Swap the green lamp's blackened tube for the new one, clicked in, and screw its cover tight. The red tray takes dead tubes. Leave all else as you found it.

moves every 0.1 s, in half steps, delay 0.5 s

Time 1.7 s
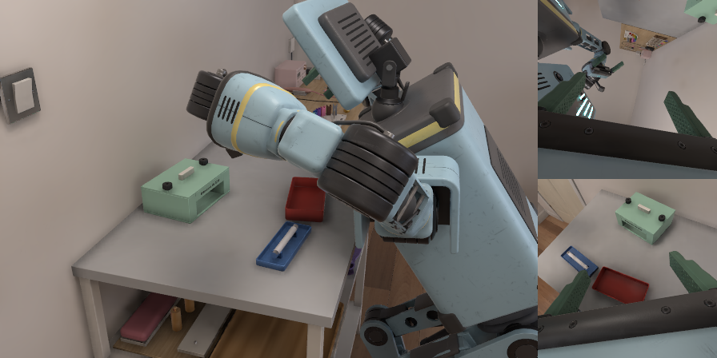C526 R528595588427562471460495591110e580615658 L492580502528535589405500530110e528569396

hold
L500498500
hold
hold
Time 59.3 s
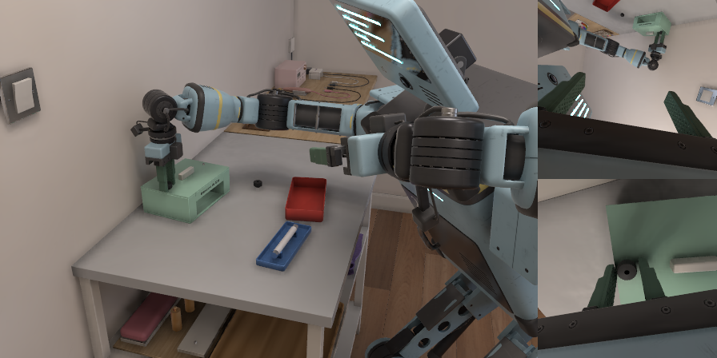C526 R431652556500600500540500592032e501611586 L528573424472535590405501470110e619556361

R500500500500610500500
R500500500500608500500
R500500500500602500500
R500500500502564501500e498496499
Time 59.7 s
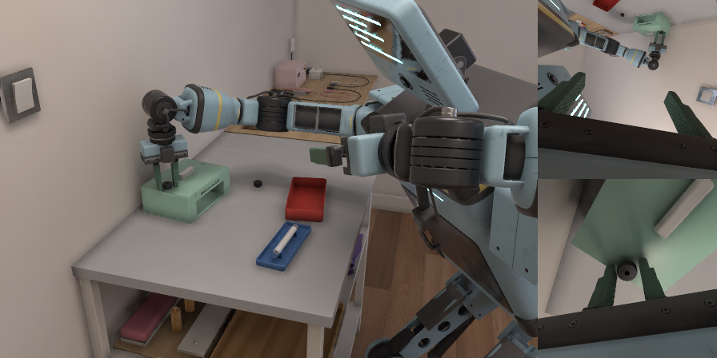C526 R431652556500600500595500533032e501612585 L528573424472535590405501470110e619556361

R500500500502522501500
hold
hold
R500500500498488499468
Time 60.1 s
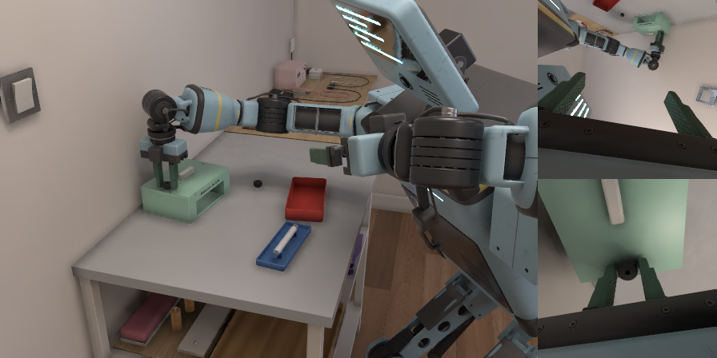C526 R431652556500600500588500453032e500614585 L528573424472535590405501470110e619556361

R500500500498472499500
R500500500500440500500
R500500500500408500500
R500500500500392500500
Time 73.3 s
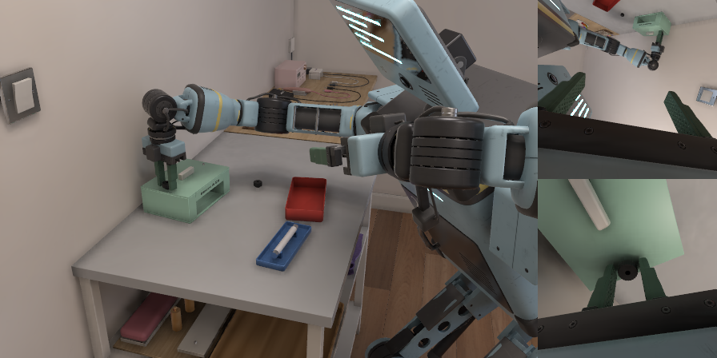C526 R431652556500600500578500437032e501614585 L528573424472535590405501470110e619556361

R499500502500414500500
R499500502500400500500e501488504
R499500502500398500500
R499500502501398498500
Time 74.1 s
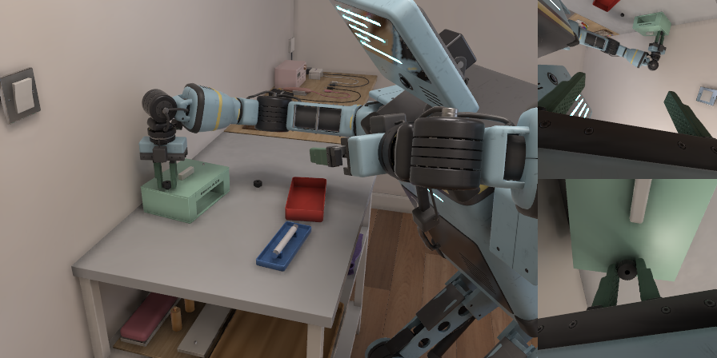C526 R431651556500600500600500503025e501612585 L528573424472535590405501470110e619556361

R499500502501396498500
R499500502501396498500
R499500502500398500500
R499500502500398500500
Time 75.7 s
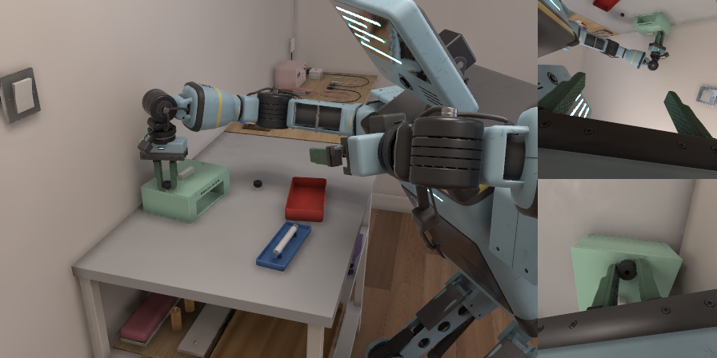C526 R431651556500600500400500500025e501610586 L528573424472535590405501470110e619556361

R500498500
hold
hold
R501478496500510500500
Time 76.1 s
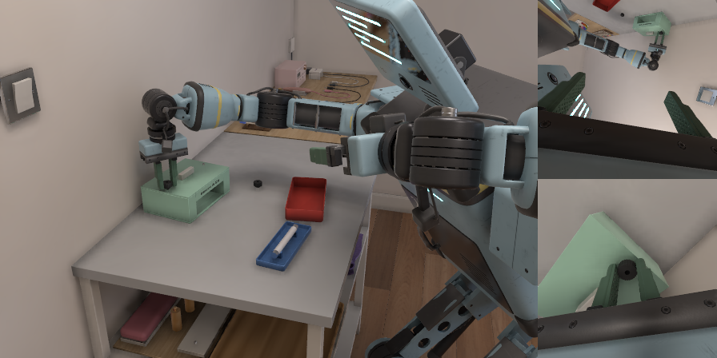C526 R431651556500600500415500448025e501610586 L528573424472535590405501470110e619556361

R502458488500520500500
R508462456502528501500e491478482
R516482425502536501500
R519494407500538500500
R518504405498538499500
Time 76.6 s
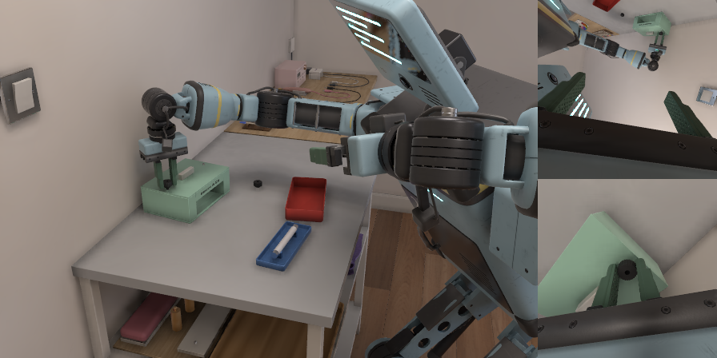C526 R431650556500600500414500449025e501610586 L528573424472535590405501470110e619556361

R516518419500540500500
R512538437500540500500
R508562461500538500500
R505580478498538499500
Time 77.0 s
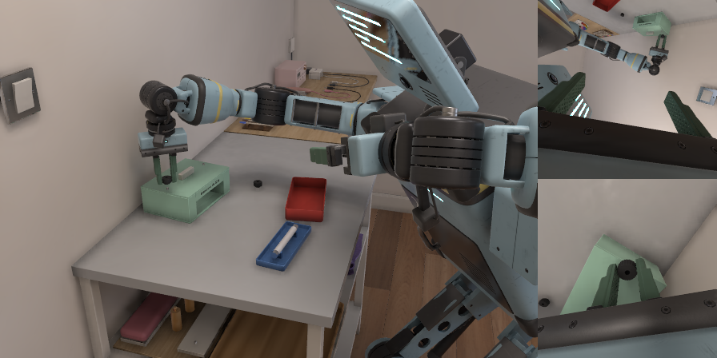C526 R434644544500600500405500470025e499606582 L528573424472535590405501470110e619556361

R502590492498538499500
R501588498500536500500
R500568500499526502500
R500544500499516502500
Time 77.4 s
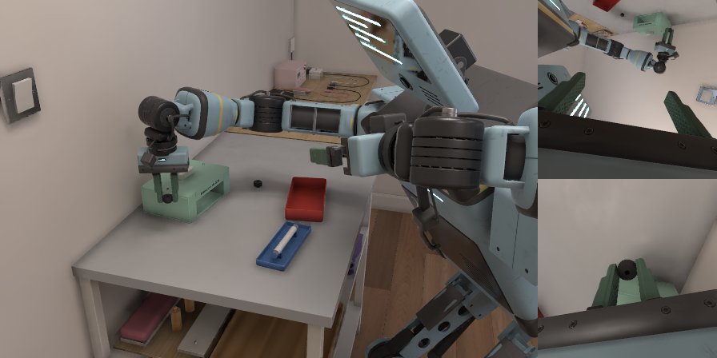C526 R437649528500600500400500499025e496609575 L528573424472535590405501470110e619556361

R499520502500508500500
hold
hold
hold
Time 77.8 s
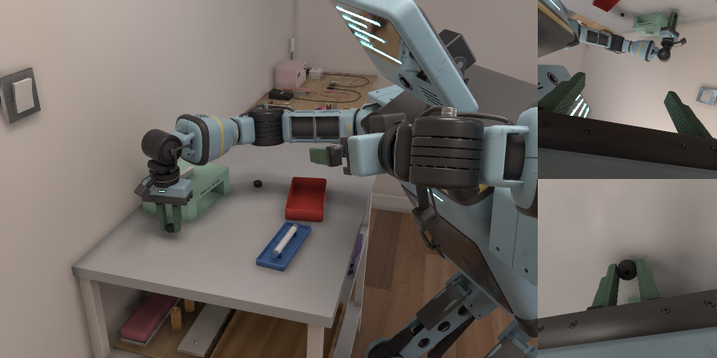C526 R437668526501600500404501527025e496617575 L528573424472535590405501470110e619556361

R500502500500500500515
R500500500
hold
hold
hold
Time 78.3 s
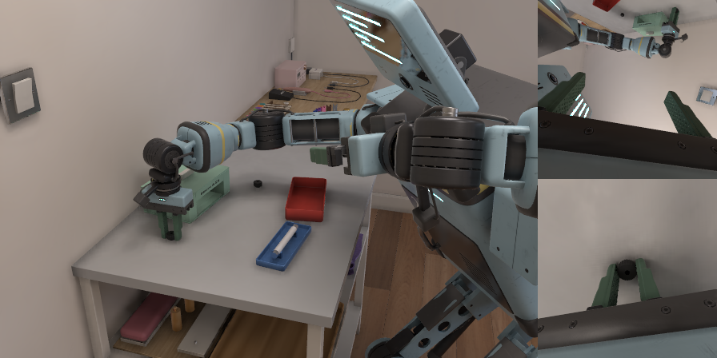C526 R437672526500600500405500532025e497620575 L528573424472535590405501470110e619556361

hold
R500472500500500500540
R499444502
R499416504499502502500
R500404506499508504500
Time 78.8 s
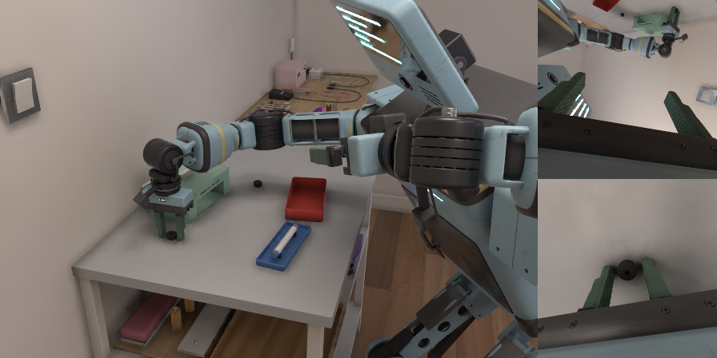C526 R437672526500600500405500532040e497620575 L528573424472535590405501470110e619556361

R503410516498516506500
R505428523497524510500
R503452528496532511500
R505474531494534513500
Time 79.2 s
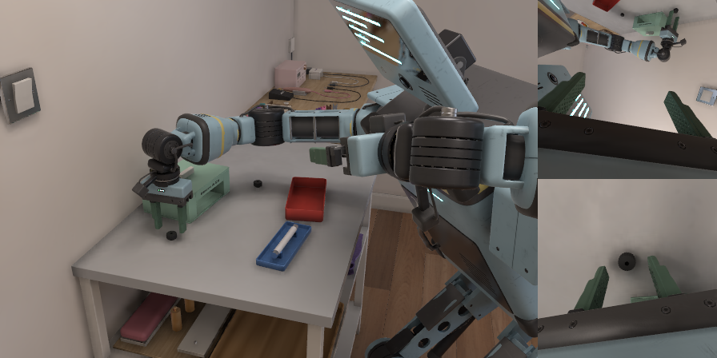C526 R437664527500600500405500532062e496618575 L528573424472535590405501470110e619556361

R504488533494534513500
R504494533494534513500
R504496533494534513500
R506496533496534513500e525496540
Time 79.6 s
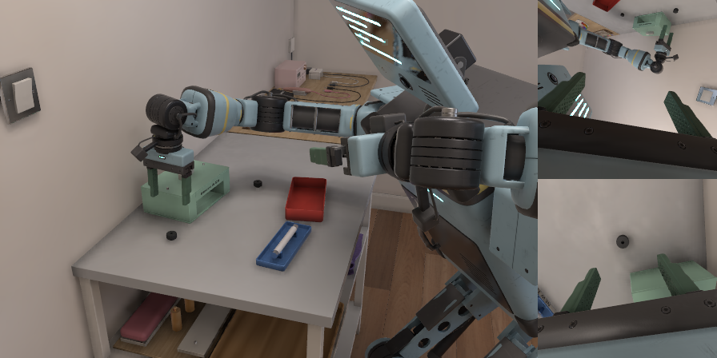C526 R438646530494600498411495545080e497610579 L528573424472535590405501470110e619556361

R506496533496534513500
R504494533494534513500
R504496533494534513500
R506496533496534513500
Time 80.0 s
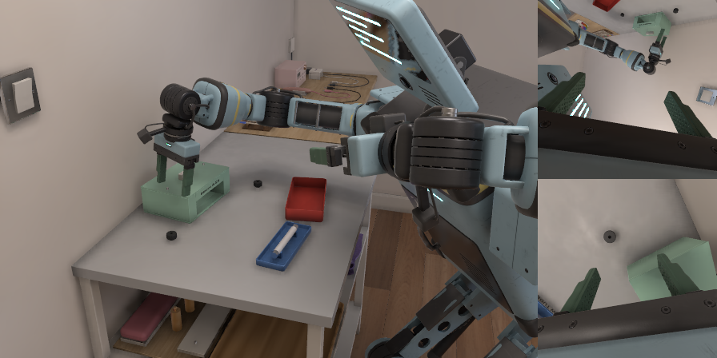C526 R439643538483598496427490567080e502610588 L528573424472535590405501470110e619556361

R506496533496534513500
R506496533494534513500
R505496535494534513500
R505494535494534513500
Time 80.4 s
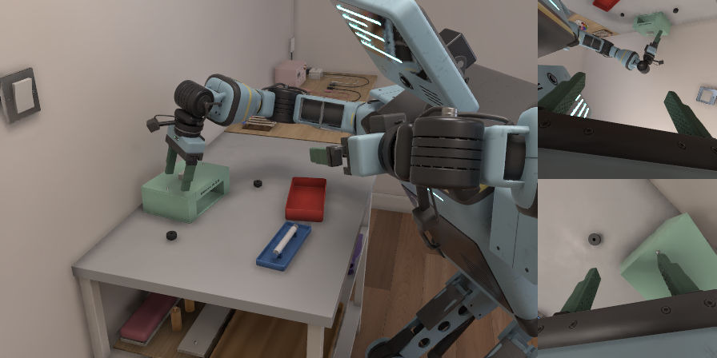C526 R440642545473596498448487585080e507610596 L528573424472535590405501470110e619556361

R505494535496534513500
R506496533496534513500
R506496533494532513500
R505496535494534513500
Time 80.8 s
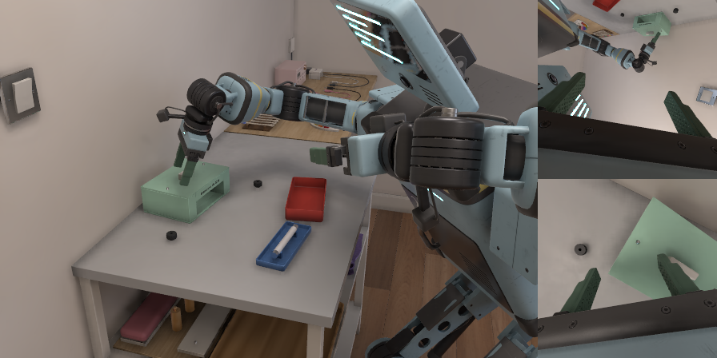C526 R441641553463593503474487595080e513610603 L528573424472535590405501470110e619556361

R507496536496534513500
R507494536496534513500
R507494536494534513500
R506496533494532513500
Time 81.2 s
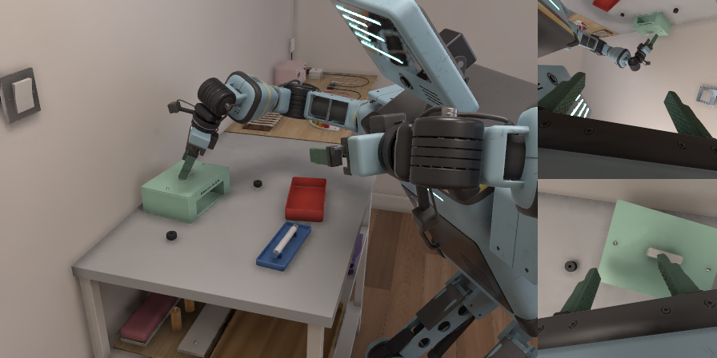C526 R442640560455589510500489599080e518610608 L528573424472535590405501470110e619556361

R506496527497524510500
R505498518498516506500
R501498509499510504500
hold
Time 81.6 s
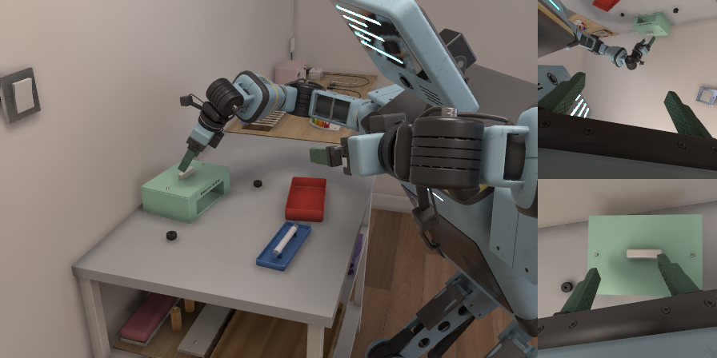C526 R444639568450585518527495596080e522610612 L528573424472535590405501470110e619556361

hold
R492518504
R487534506
R482546509
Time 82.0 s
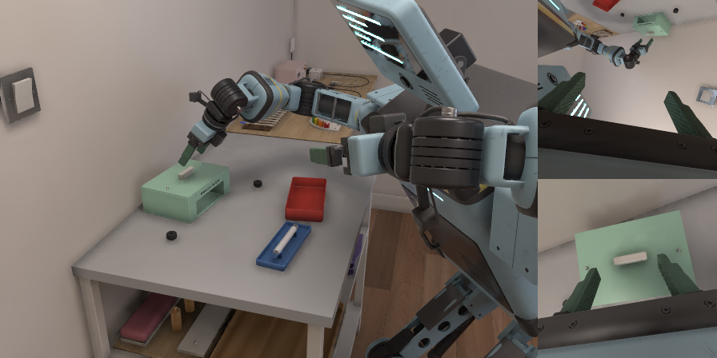C526 R445638573448582524543500590080e525610614 L528573424472535590405501470110e619556361

R482548511
R485540508
R490528505
R496516501e498494499
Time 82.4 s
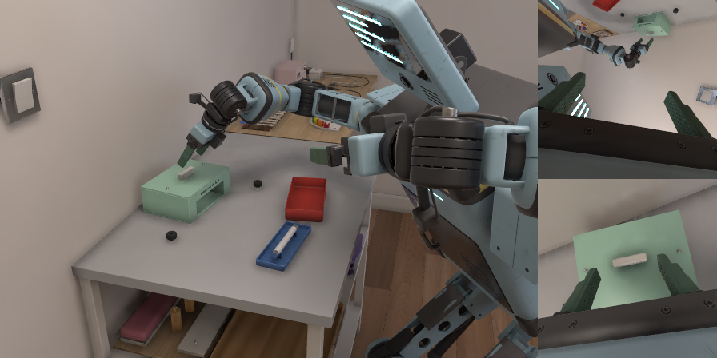C526 R444640574448582525544500590080e525611614 L528573424472535590405501470110e619556361

Re498492499
hold
hold
R499500502500500500460
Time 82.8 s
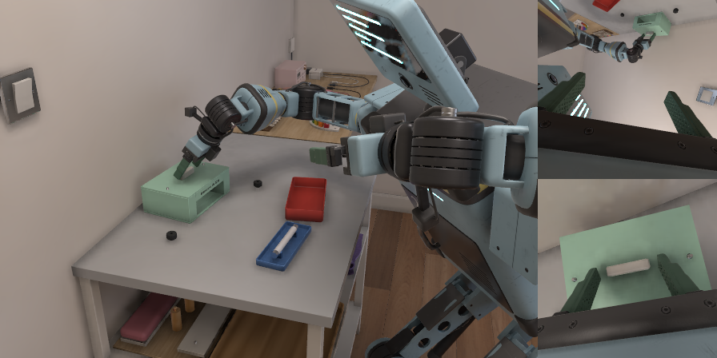C526 R440649576448582525544500590080e525613614 L528573424472535590405501470110e619556361

R500500500500500500460
R500500500500500500460
R500500500500500500460
R500500500500500500490
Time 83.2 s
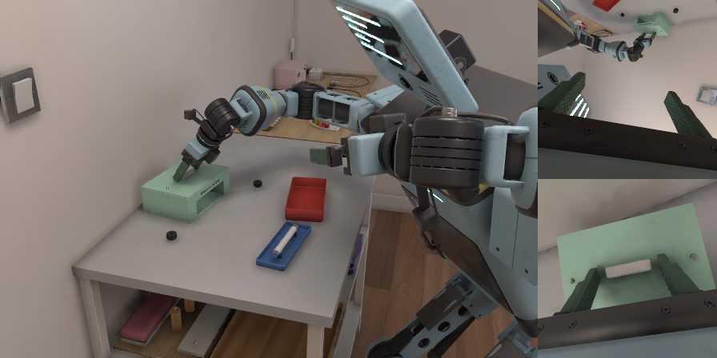C526 R440651576448582525544500590080e525612614 L528573424472535590405501470110e619556361

R500500500500500500490
R500500500500500500490
hold
hold
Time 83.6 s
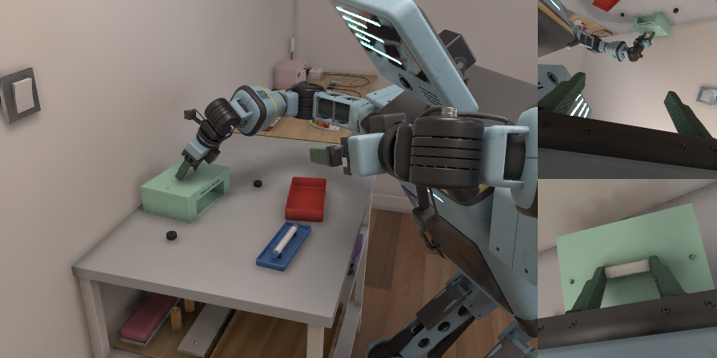C526 R440651576448582525544500590059e525612614 L528573424472535590405501470110e619556361

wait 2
R501474503
R505452512
R520456542
R535474574
R543488594
R548496599
R548498599
R547498601501500498500
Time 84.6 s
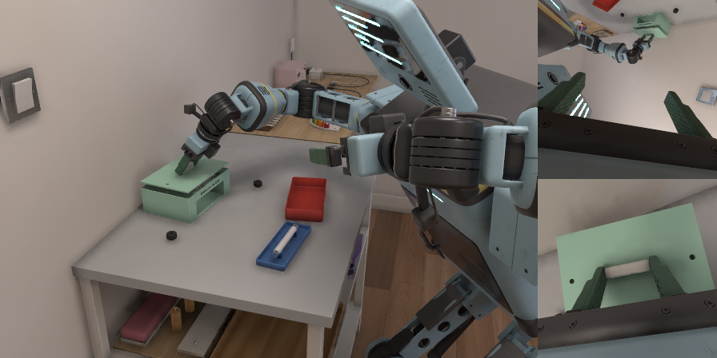C526 R440646577448582525544500590059e526611614 L528573424472535590405501470110e619556361

R547500601
R548502599
R546508599e574488511
R543520594
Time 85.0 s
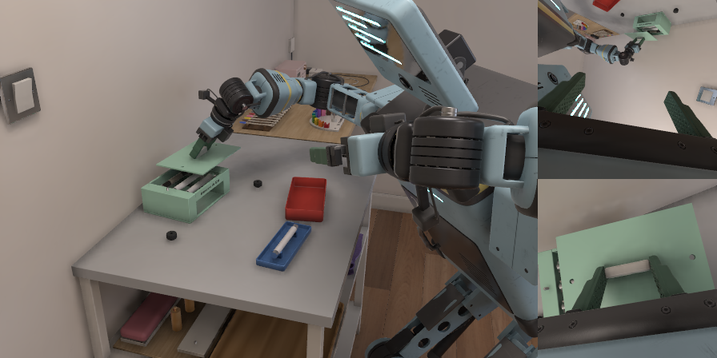C526 R449642596448582525544500590059e542607624 L528573424472535590405501470110e619556361

R532552569
R522584543
R510596520
R504592506e494506500
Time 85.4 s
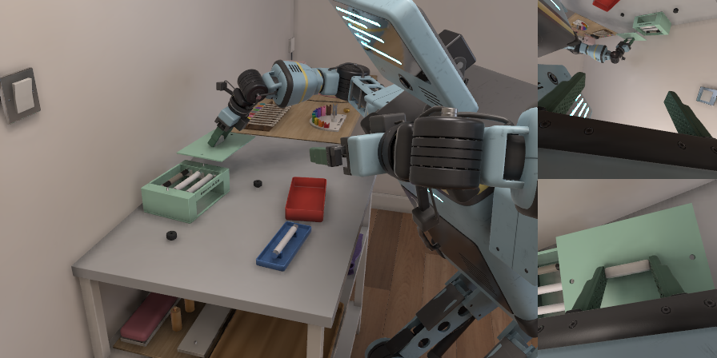C526 R461643621449582525543500590059e565601629 L528573424472535590405501470110e619556361

R501568498e487512500
R501542498
R500518500
hold
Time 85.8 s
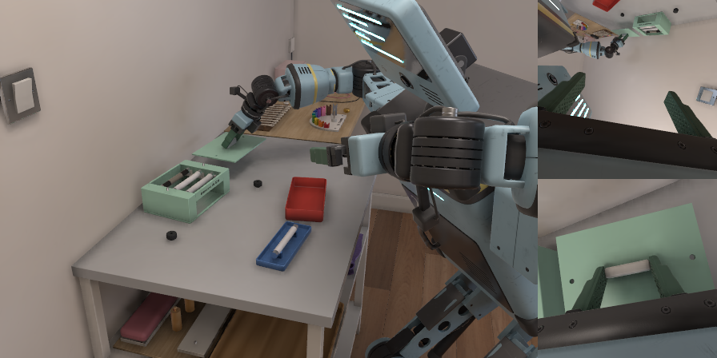C526 R467653634449582525544500590059e571600630 L528573424472535590405501470110e620556361

hold
hold
R502502501500500500517
R502500501
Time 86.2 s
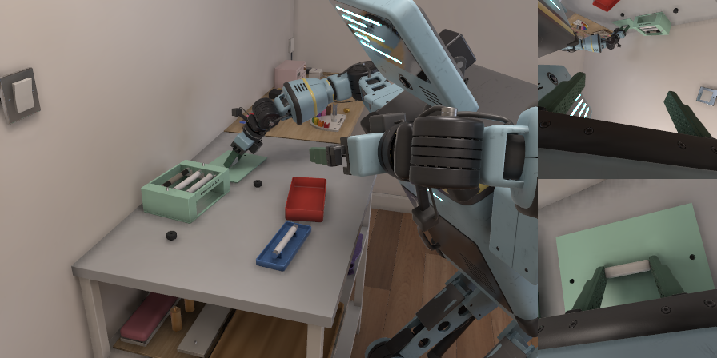C526 R467669635448582525544500590059e569602630 L528573424472535590405501470110e620556361

hold
hold
hold
hold
hold
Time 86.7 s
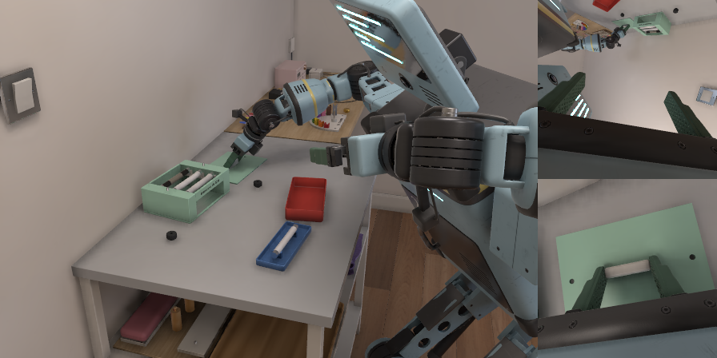C526 R468669635448582525544500590069e569602630 L528573424472535590405501470110e619556361

R498480499
R498458499
R500436500
R500422500
R500418500
R500422500e506502500
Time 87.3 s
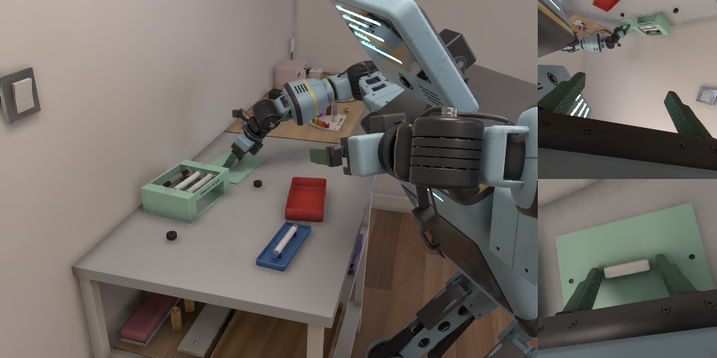C526 R468669635448582525544500590076e569602630 L528573424472535590405501470110e619556361

R499440502
R499460502
R500480500
hold
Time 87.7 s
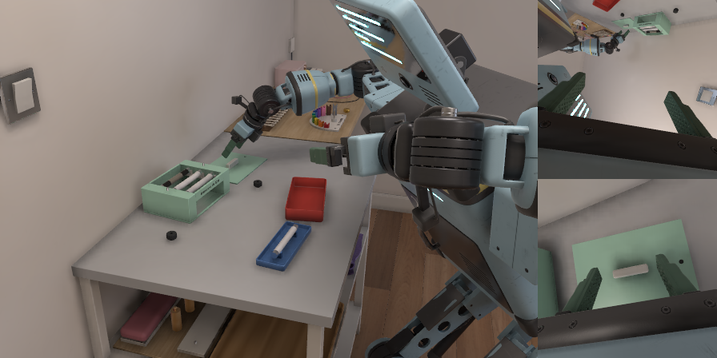C526 R467656635448582525544500590076e571600630 L528573424472535590405501470110e619556361

R498500499
hold
hold
hold
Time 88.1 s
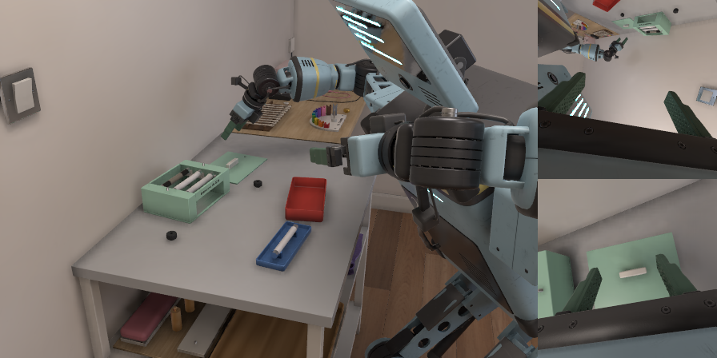C526 R468643635448582525544500590076e572600630 L528573424472535590405501470110e619556361

B500499496
B499497487
B497493473
B495490458
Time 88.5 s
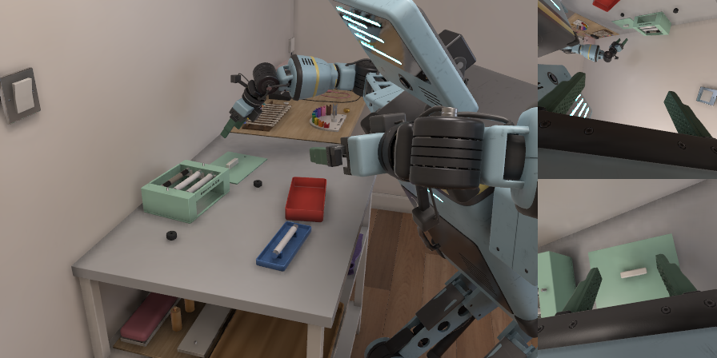C526 R467642635448582525544500590076e572600630 L528573424472535590405501470110e619556361

B494487446
B493484438
B493483432
B492483429
B492483429
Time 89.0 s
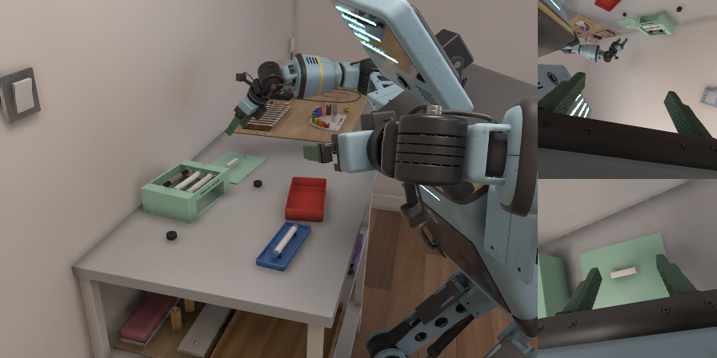C526 R473642642449582527547500588076e578600633 L526573428476534591404501474110e614556362

B492484432
B493485438
B495487447
B496490459
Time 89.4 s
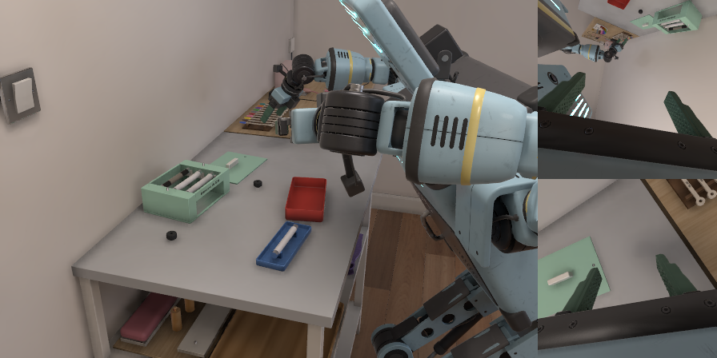C526 R504642672455582536563500578076e605600644 L516573453493535594400501492110e591556371

B497493472
R501498498 B499497487
hold
hold
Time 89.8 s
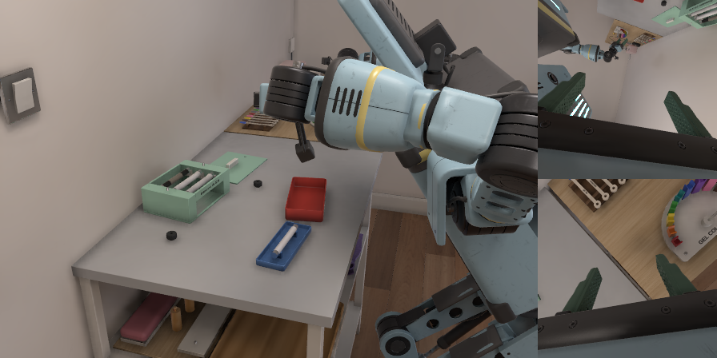C526 R549642701464582545579500562076e644600650 L512573485514535593401501515110e564556390

hold
hold
hold
B505497504
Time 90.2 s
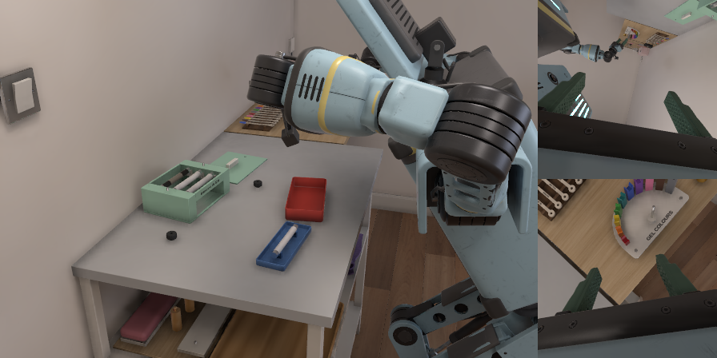C526 R565642708467582548583500556076e653600650 L512573495521535591402501522110e559556394

B516489511
B528481519
B535477524
B533479523
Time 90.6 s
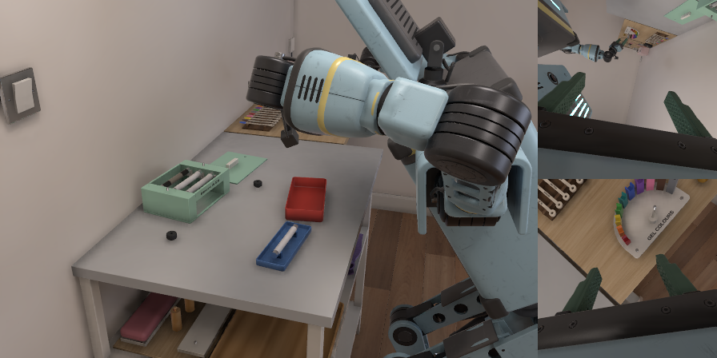C526 R564642707468582548583500556076e652600650 L511573494521535592402501522110e559556394

B524485517
B510493508
hold
hold
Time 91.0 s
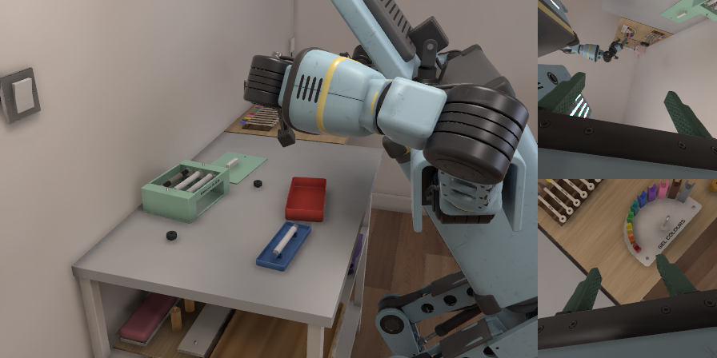C526 R553641710466581547581500559076e643600657 L507572495518534592402501518110e557556398

hold
hold
hold
hold
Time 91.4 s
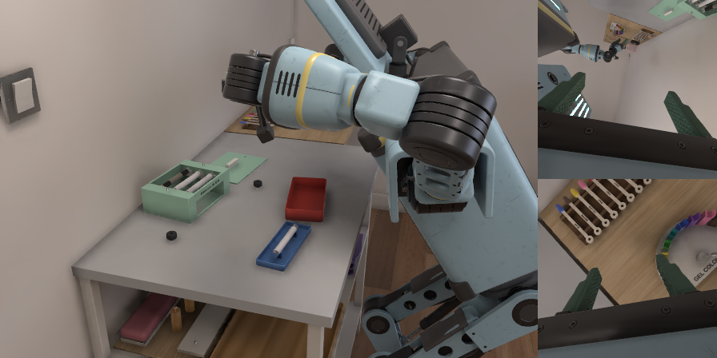C526 R533642716464582545578500563076e626600667 L498573500513535593401502513110e554556404

hold
hold
hold
hold
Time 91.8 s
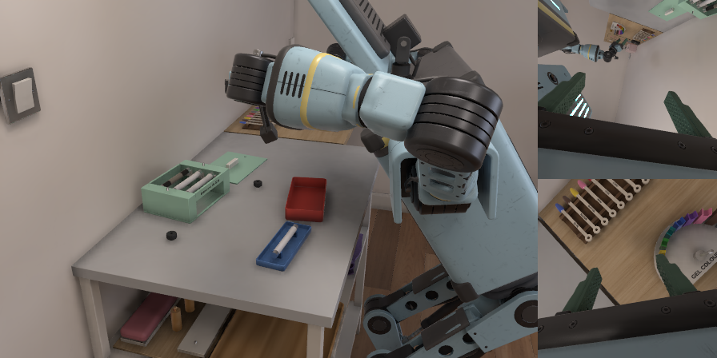C526 R534642716464582545578500563076e627600666 L499573499513535593401501513110e555556403

L497502495501498503500
L492504487502496507500
L485506476500494513500
L479508466501492517500
L474510458503492522500
L468516450502490526500e519532473
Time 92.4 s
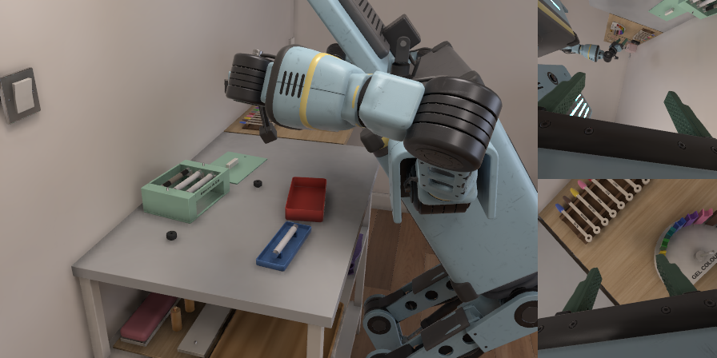C526 R534642716464582545578500563076e627600666 L499573499513535593401501513110e555557403

L463520444501488530500e522536471
L463524440502486534500e523546467
L459530437501486536500e522554465
L458538436500486540500e517564466
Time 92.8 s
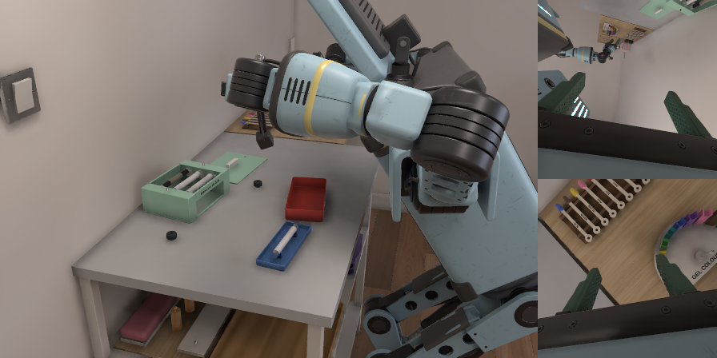C526 R534642716464582545578500563076e627600666 L496574494506535594401492509110e557560400

L454544439499486542500
L454550447499488544500
L453554458496488545500
L453558470494490546500e489590482
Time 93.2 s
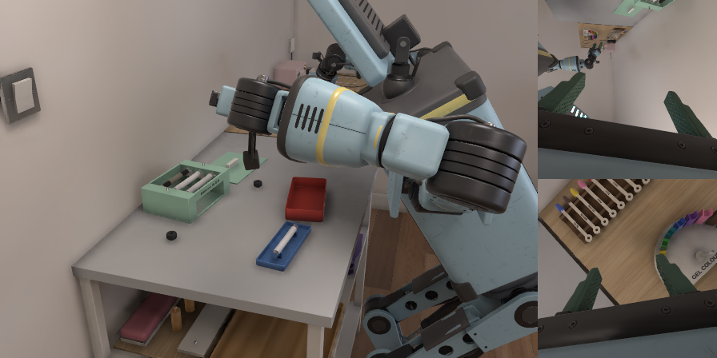C526 R534642716464582545578500563076e627600666 L488578482490532594405470500110e561568394

L451560489490494549500e478590489
L451560507488496551500e465588497
L453558527487498553500e458590506
L454554544485502552500e446584516
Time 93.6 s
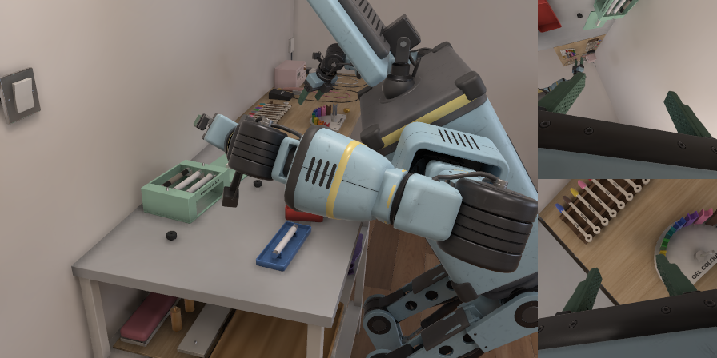C526 R534642716464582545578500563076e627600666 L479587469472526592419441492110e564585386

L453558554479508546500e438572524
L454564559473510538500e430566534
L455562569471512537500e426556541
L457558583469514538500e421546550
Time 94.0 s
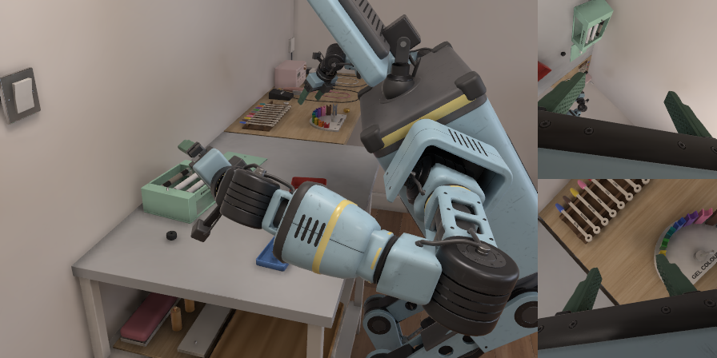C526 R534642716464582545578500563076e627600666 L468600466459518589447415493110e559605384

L460552592464516539500e419532556
L464544600464516541500e420518560
L471536604463518543500e423508563
L475530605461518544500e426498567
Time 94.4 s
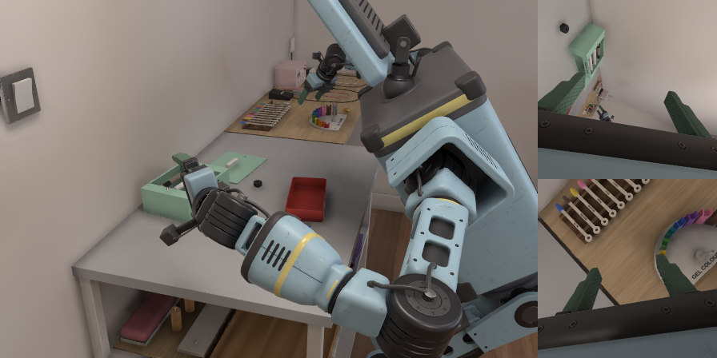C526 R534642716464582545578500563076e627600666 L458613477457516589481402509110e545622389

L477522604460518546500e430488568
L483516599463518545500e436482568
L487510592464518545500e446476564
L490506585465516543500e453472563
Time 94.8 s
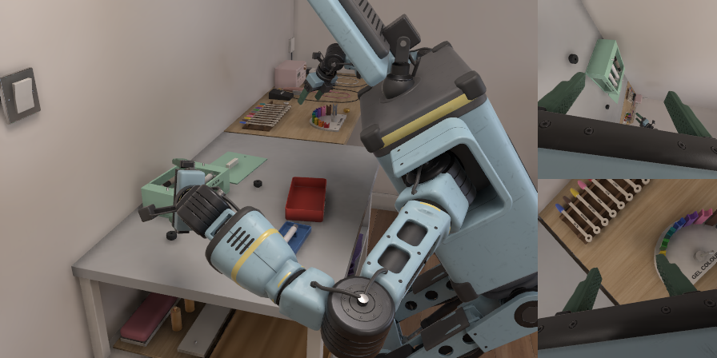C526 R534642716464582545578500563076e627600666 L449624497462527588513407534110e527630401

L491502579468514542500e458468560
L492498571471514539500e465470556
L493494561471512537500e471470552
L496492551475510532500e477472545
